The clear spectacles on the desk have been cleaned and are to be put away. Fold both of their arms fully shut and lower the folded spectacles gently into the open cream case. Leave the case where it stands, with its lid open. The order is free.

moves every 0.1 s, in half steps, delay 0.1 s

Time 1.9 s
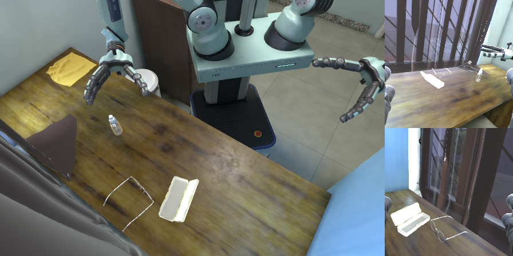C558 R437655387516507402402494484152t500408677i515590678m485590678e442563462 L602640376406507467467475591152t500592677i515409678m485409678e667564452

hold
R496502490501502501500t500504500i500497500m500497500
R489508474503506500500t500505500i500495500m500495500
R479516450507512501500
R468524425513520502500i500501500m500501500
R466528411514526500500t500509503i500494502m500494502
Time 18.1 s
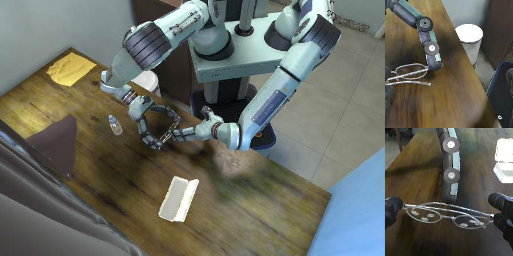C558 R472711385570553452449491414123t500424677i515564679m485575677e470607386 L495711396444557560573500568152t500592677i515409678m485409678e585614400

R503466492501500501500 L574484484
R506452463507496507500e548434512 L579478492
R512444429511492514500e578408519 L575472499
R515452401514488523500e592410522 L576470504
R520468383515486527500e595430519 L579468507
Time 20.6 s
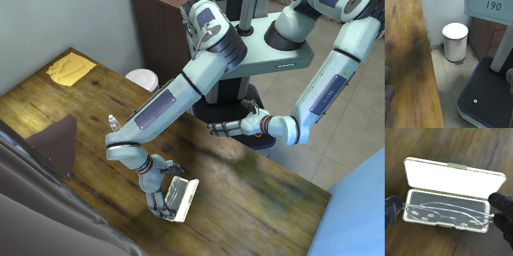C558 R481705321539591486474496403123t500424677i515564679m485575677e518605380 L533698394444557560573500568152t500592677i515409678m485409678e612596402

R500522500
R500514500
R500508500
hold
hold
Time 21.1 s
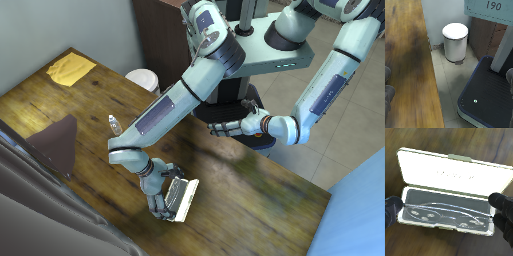C558 R481711321539591486474496403123t500424677i515564679m485575677e517608379 L533698394444557560573500568152t500592677i515409678m485409678e612596402

hold
Rt500504500m500493501
Rt500499500m500500501
R500502500i500501500m500501500
Rm500501500
Rt500499500i500502500
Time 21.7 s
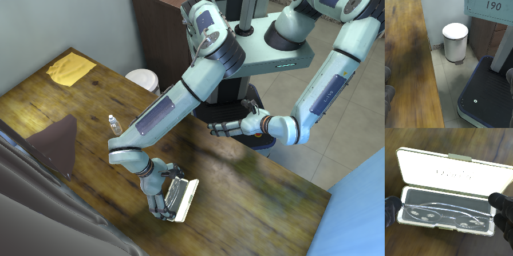C558 R481711321539591486474496403126t500422677i515564679m485577678e518609379 L533698394444557560573500568152t500592677i515409678m485409678e612596402

Ri500502500m500501500
Rt500495500i500506500m500505500
Rt500493500i500514500m500508501
Rt500492499i500517499m500508500
Rt500496500m500504501
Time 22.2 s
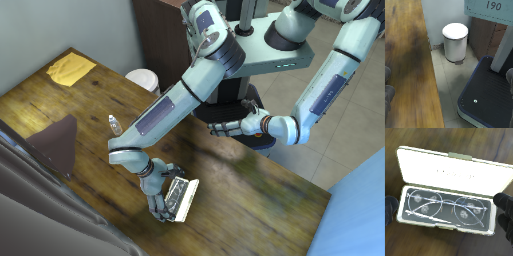C558 R481711321539591486474496403141t500416677i515575679m485584678e518609379 L533698394444557560573500568152t500592677i515409678m485409678e612596402

Rt500499500m500499500
hold
Ri500501500
Ri500501500
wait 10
R500494500
R500484500e504496501
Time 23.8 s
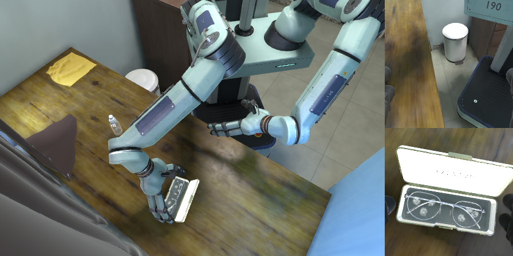C558 R481711321539591486474496403148t500414677i515584678m485584678e518609379 L533698394444557560573500568152t500592677i515409678m485409678e612596402

R501464501e506484506
R501442501e504466513
R500422503e503450520
R501408507e501444524
R503410517e504440530
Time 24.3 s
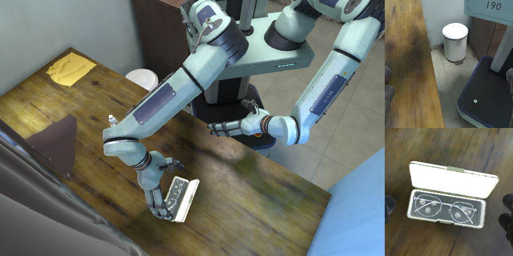C558 R481697322539591485474496404148t500414677i515584678m485584678e519602382 L533698394444557560573500568152t500592677i515409678m485409678e612596402

R505424531e510442533
R507446535
R505464526
R503482514
R500494506
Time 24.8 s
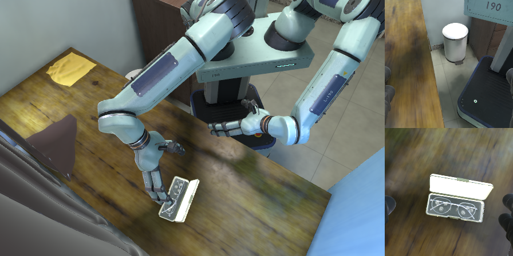C558 R482681328539591485474495404148t500414677i515584678m485584678e521588389 L533698394444557560573500568152t500592677i515409678m485409678e612596402

hold
hold
hold
hold
hold
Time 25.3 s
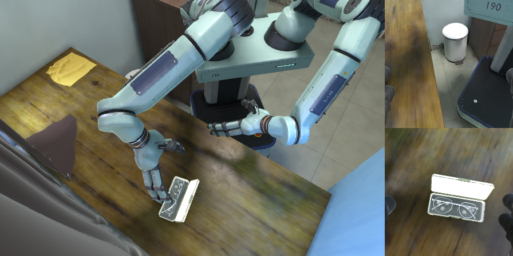C558 R482681329539591486474496403148t500414677i515584678m485584678e521587390 L533698394444557560573500568152t500592677i515409678m485409678e612596402

hold
hold
hold
hold
hold
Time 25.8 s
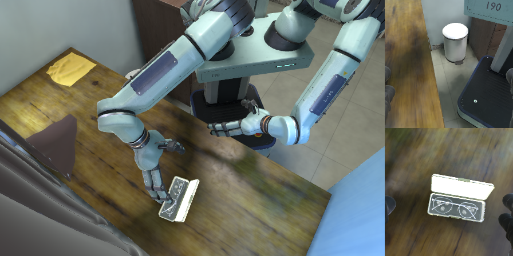C558 R482681329539591486474496403148t500414677i515584678m485584678e521587390 L533698394444557560573500568152t500592677i515409678m485409678e612596402

done
